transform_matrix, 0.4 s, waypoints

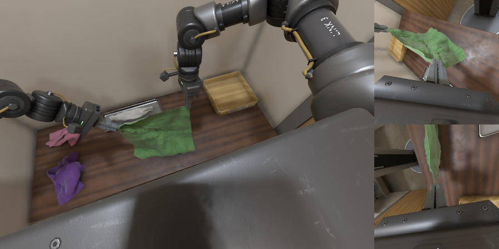R 462 -151 268, -25 10 -96, 97 -2 -25, 2. L 465 147 264, -18 -64 -75, -19 77 -61, 2. Base. Camera 111 -21 820, 43 -16 -89, -34 -94 0
right matrix: 0.042 0.968 -0.246 0.462 0.995 -0.018 0.102 -0.151 0.095 -0.249 -0.964 0.268; gripper: 0.002
left matrix: -0.965 -0.191 -0.181 0.465 -0.032 0.767 -0.641 0.147 0.261 -0.612 -0.746 0.264; gripper: 0.002
base: 0.000 0.000 0.000

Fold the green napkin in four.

right matrix: 0.041 0.970 -0.240 0.501 0.994 -0.016 0.104 -0.152 0.097 -0.243 -0.965 0.233; gripper: 0.003
left matrix: -0.953 -0.276 -0.127 0.503 -0.133 0.755 -0.642 0.146 0.273 -0.594 -0.756 0.229; gripper: 0.003
